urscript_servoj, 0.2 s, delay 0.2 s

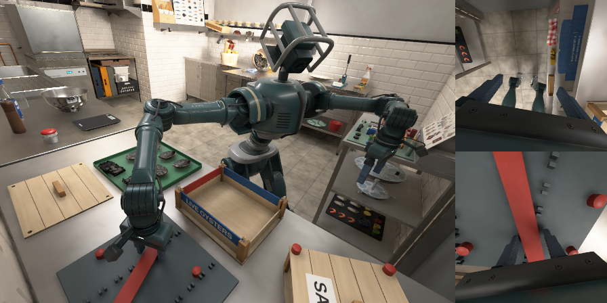R joints 51 99 -67 77 -82 82 27, 273 -663 26, -10 2 -99, -75 -66 7, 50. L joints 99 19 -86 89 -82 97 -109, 463 36 153, 0 0 -100, 0 -100 0, 110. Torso joints 381. Base. Camera 636 -716 543, -69 52 -51, 56 82 8
servoj([0.8836, 1.7270, -1.1628, 1.3381, -1.4313, 1.4317, 0.4729]) # right
rq_move(140) # right
servoj([1.7249, 0.3295, -1.5065, 1.5510, -1.4263, 1.6868, -1.9059]) # left
rq_move(0) # left
set_torso([0.381])
set_base([0.000, 0.000, 0.0000])

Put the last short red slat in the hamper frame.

servoj([0.8801, 1.7239, -1.1633, 1.3408, -1.4405, 1.4277, 0.4799]) # right
rq_move(233) # right
set_base([0.000, 0.000, 0.0003])
